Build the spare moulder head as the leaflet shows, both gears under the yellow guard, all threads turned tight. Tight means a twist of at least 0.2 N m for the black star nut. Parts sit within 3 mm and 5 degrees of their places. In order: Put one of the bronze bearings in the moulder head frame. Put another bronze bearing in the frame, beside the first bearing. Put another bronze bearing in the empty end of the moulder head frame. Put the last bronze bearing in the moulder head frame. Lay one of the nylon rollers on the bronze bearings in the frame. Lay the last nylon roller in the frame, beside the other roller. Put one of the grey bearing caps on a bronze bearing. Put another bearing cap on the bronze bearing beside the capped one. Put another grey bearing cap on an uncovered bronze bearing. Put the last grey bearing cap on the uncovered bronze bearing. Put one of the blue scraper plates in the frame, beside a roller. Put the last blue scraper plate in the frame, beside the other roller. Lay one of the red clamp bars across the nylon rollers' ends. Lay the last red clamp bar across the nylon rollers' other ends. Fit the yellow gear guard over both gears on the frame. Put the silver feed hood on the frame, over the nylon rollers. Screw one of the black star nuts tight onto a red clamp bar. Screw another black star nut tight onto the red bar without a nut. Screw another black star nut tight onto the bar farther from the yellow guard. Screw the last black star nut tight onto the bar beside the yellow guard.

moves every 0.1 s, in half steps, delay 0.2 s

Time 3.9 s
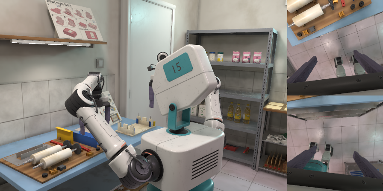C511 R527572567500600500575500567128e593539561 L443598527500600500575500567128e445545454

hold
R500496500 L500496500
R500484500e500484500 L500484500e500484500
R500470500e500468500 L500470500e500468500
R500458500e500458500 L500456500e500458500
R500448500e498454497 L500448500e501456502
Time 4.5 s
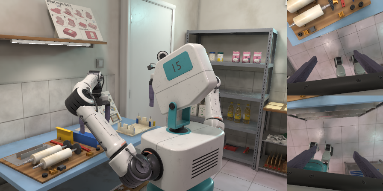C511 R526570567500600500575500567128e593538561 L443596527500600500575500567128e445544454

R500448500e498454497 L500450500e501456502
R500454500e499456498 L500454500e503456500
R500460500e500458500 L500458500e500458500
R500458500e500458500 L500458500e500458500
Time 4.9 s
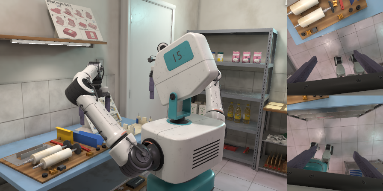C511 R527559567500600500575500567128e592528560 L443585527500600500575500567128e446534454

R500460500e501460502 L500462500e499460498
R500460500e500460500 L500460500e500458500
R500462500e500460500 L500460500e500460500
R500462500e501460502 L500462500e500460500
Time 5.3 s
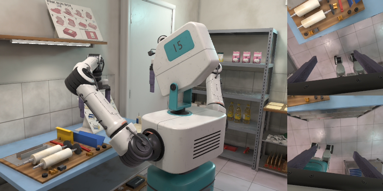C511 R527550567500600500575500567128e592519560 L443576527500600500575500567128e446525454

R500470500e504462505 L500470500e496462498
R500484500e504476505 L500484500e496474498
hold
hold
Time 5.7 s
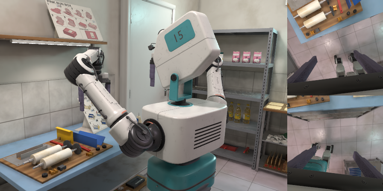C511 R527542567500600500575500567128e593511560 L443569527500600500575500566128e446516454

hold
hold
L483520498500480500460
L465546494500460500460
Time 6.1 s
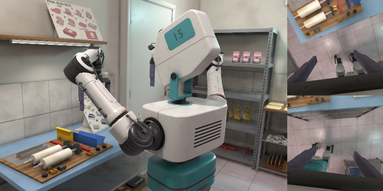C511 R527543567500600500575500567128e593510561 L443569527500600500575500567128e445515454

L447568490500444500460
L439578489500434500460
L434584490500430500460
L433584488500430500460e466540491
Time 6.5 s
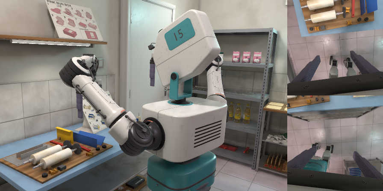C511 R527542567500600500575500567128e593510561 L435580526500600500549500587094e442518452

L433586488500432500460e460552490
L431586489501434502474e464552492
L431586489501436502500e466554496
L433586488500438500500e472552499
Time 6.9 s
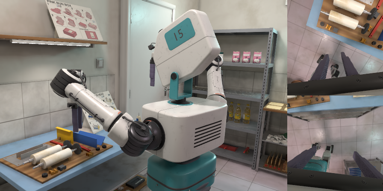C511 R527542567500600500575500567128e593510561 L420598523501600500499500600034e435527450

L433586488500440500500e476554501
L431586489501442502500e478558504
L431584489501444502500
L436582489501448502500
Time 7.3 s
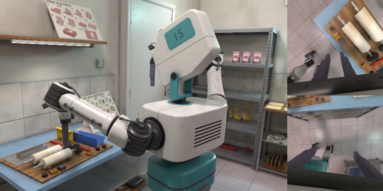C511 R527543567500600500575500567128e593510561 L405617521501600500454501589034e428539450

L447568490501458502500
L460550493501468502500e490542510
L478526497e492530503
L492510499498494501500
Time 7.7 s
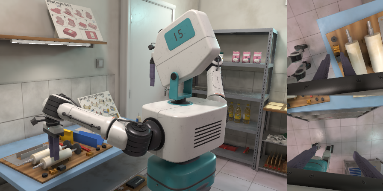C511 R526542567500600500575500567128e593510561 L393634519501600500426500567034e425550452

hold
hold
hold
hold
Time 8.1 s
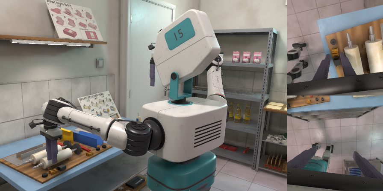C511 R527542567500600500575500567128e593510561 L391636518500600499423501563034e425554454

L501520502
L503542500502502499500
L503554500
L501552502501502502500
L501548502
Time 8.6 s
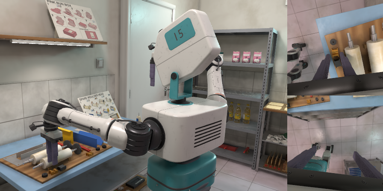C511 R527542567500600500575500567128e593510561 L391640519500600500423500564034e425556454

L500540500
L500524500
hold
hold
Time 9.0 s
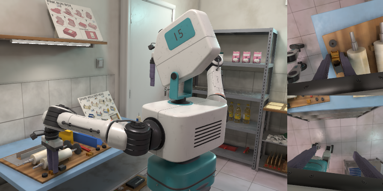C511 R527542567500600500575500567128e593510561 L391651519500600500424500564034e424561455

hold
L497498500500500500466
hold
L500500500
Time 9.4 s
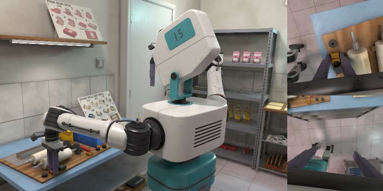C511 R527542567500600500575500567128e593510561 L391651519500600500424500564034e424561455

hold
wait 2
L503490500
L503472500
L504452505500502500500
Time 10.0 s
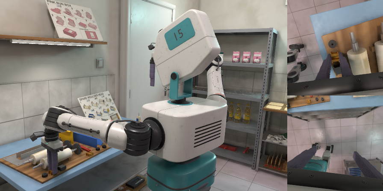C511 R527542567500600500575500567128e593510561 L391651519500600500424500565025e424561455

L515438513500506500500
L535442526500516500500
L556458543499528498500
L571474554499536498500e518478537
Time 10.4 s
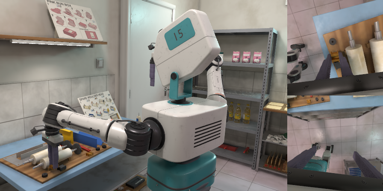C511 R526542567500600500575500567128e593510561 L393642520500600500425499566025e424557454

L583482562500540500500
L585482566500542500500
L585482566500542500500
L585484566502542499500
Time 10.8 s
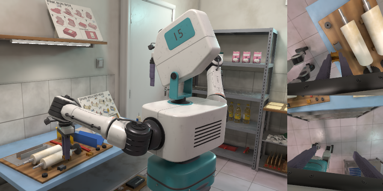C511 R526542567500600500575500567128e593510561 L407636531500600500444500583025e428552460

L588484566502542499500
L585482566500542500500
L585482566500542500500
L585482566500542500500
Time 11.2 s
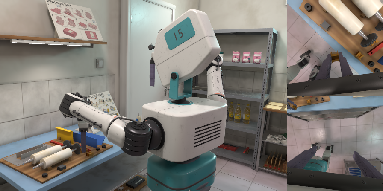C511 R527542567500600500575500567128e593510561 L426632545500600500473500596025e434551472

L587484567502540499500
L585484566502538499500
L584484564500538500500
L575484558501534502500
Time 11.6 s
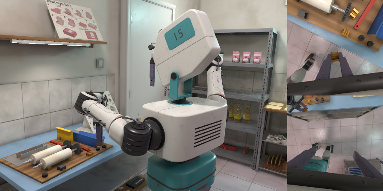C511 R527542567500600500575500567128e593510561 L445628560500600500504500600025e446552485

L561488547501526502500
L539492531500516500500
L517496512
L504498502502502499500
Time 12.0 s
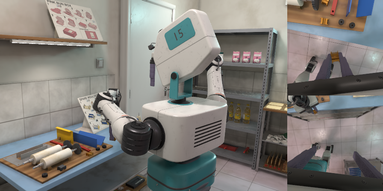C511 R527542567500600500575500567128e593510561 L461625572500600500529500596025e462555497

hold
hold
hold
B500500498
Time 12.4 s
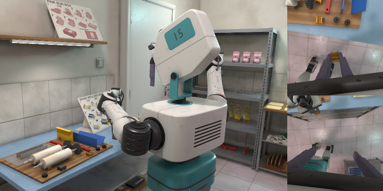C511 R526542567500600500575500567128e593510561 L463625573501600500532500595025e464556498

B502500493
B504500485
B507500476
R501500502 L501500502 B509500467
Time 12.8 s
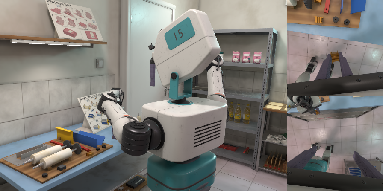C511 R528542568500600500576500566128e595510560 L464624575501600500533499594025e464556501

L501500502 B511499460
L501500502 B512499453
B514499446
R503500500 L503500500 B515500440
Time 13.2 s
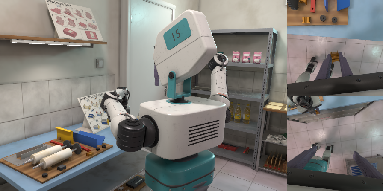C511 R535542572500600500581500559128e601510559 L473624585501600500541500591025e466556510

B517499435
L500500500501500502500 B518499430
L501500502 B520499426
B520499422
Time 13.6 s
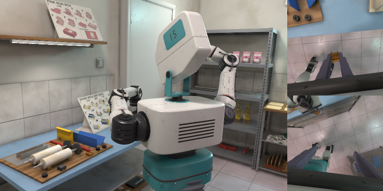C511 R552542578500600500590500543128e614510554 L493625602501600500557500582025e473556529

B521498420
B521498418
B522498417
B522498417
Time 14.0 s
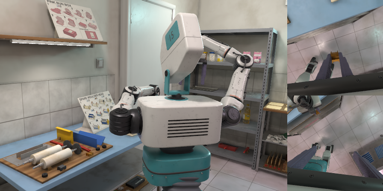C511 R577542582500600500598500518128e633510540 L527625621500600500576500565025e491556558

B521498419
B520499421
B520499423
B520499426
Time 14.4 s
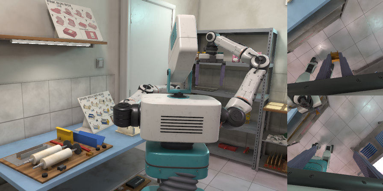C511 R599542580500600500600500496128e642510529 L558625629500600500589500546025e506556574

B518499430
B517499435
B515499441
B514499447
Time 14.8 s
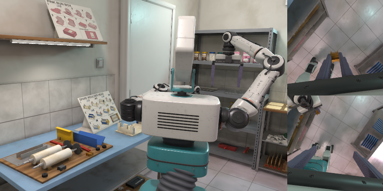C511 R620542573500600500597500474128e650510514 L590625630500600500597500525025e528556588

L498498501 B512499454
R498500501 L498498501 B510500461
B508500469
B506500477
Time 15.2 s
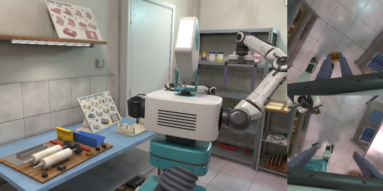C511 R634542565500600500591500458128e654510501 L614625626500600500600500509025e546556595

L498500501 B504500485
R498500501
B504500503
L498498501 B510500513
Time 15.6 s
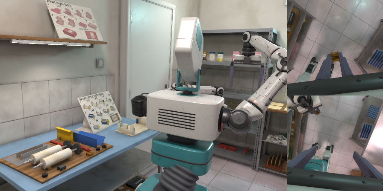C511 R639542561500600500588500452128e655510496 L624625623500600500600500502025e554556597

L500500503 B518500523
B527501534
L498502504 B535501544
B541502553
